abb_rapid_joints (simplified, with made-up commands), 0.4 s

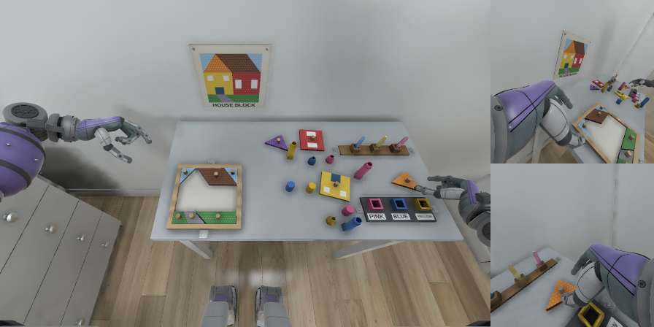R joints 71 85 -124 88 121 35 44, 359 -535 51, 61 35 -71, 50 -87 0, 26, tips 15 18 125, 15 76 125, 7 43 74, -10 40 66. L joints 37 49 -19 64 112 -81 -30, 424 298 136, -38 -66 -64, -87 50 0, 38, tips 15 -10 124, 15 -83 125, 6 -44 74, -10 -40 66. Torso joints 512. Base. Head 0 59. Camera 102 0 592, 52 0 -86, 0 -100 0
T_ROB_R: MoveAbsJ [71.5,84.7,-124.5,87.8,121.4,34.7,43.7], v10, fine, tool0;
T_ROB_R: g_MoveTo 26.4;
T_ROB_R: Set_thumb [14.9,18.0,124.7];
T_ROB_R: Set_index [15.0,75.5,125.4];
T_ROB_R: Set_middle [6.6,43.2,73.7];
T_ROB_R: Set_ring [-9.7,40.3,66.0];
T_ROB_L: MoveAbsJ [37.2,49.2,-18.6,63.9,112.0,-81.2,-29.8], v10, fine, tool0;
T_ROB_L: g_MoveTo 38.5;
T_ROB_L: Set_thumb [15.1,-9.8,124.4];
T_ROB_L: Set_index [15.1,-83.0,125.4];
T_ROB_L: Set_middle [6.4,-43.6,73.9];
T_ROB_L: Set_ring [-9.9,-40.0,66.0];
Set_torso [512.3];
Set_base [0.0,0.0,0.0];
Set_head [0.0,58.9];

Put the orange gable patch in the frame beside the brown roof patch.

T_ROB_R: MoveAbsJ [70.5,81.2,-124.5,85.6,123.4,35.9,43.5], v50, fine, tool0;
T_ROB_R: g_MoveTo 17.8;
T_ROB_R: Set_thumb [14.9,24.4,124.7];
T_ROB_R: Set_index [15.0,70.2,125.4];
T_ROB_R: Set_middle [6.6,43.3,73.5];
T_ROB_R: Set_ring [-9.7,40.3,65.8];
T_ROB_L: g_MoveTo 38.6;
T_ROB_L: Set_thumb [15.1,-9.7,124.5];
T_ROB_L: Set_index [15.1,-83.2,125.4];
T_ROB_L: Set_middle [5.7,-43.7,74.1];
T_ROB_L: Set_ring [-9.9,-40.0,66.2];
Set_base [0.1,-0.1,0.0];
